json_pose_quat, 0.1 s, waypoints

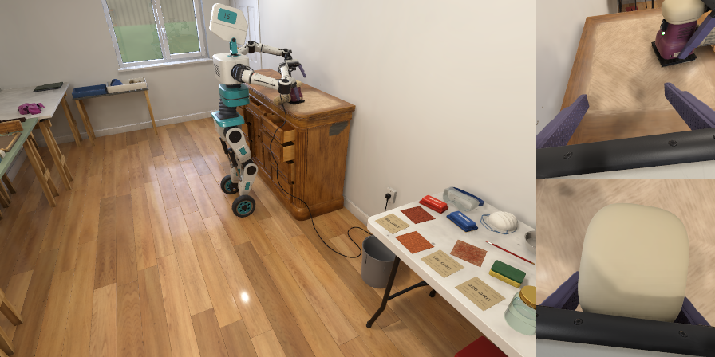R 465 -178 977, 36 7 -93, 18 -98 0, 98. L 610 57 1068, 7 -78 -62, -100 -10 1, 128. Base. Camera -570 -2288 1669, 30 80 -52, 93 -37 -4
{"right": {"position": [0.465, -0.178, 0.977], "rotation": [0.019, -0.978, -0.088, -0.187], "gripper": 0.098}, "left": {"position": [0.610, 0.057, 1.068], "rotation": [0.294, 0.669, -0.604, 0.319], "gripper": 0.128}, "base": [0.000, 0.000, 0.000]}

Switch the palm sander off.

{"right": {"position": [0.461, -0.155, 0.957], "rotation": [0.019, -0.978, -0.119, -0.172], "gripper": 0.088}, "left": {"position": [0.613, 0.053, 1.064], "rotation": [0.290, 0.670, -0.605, 0.316]}, "base": [0.000, 0.000, 0.001]}
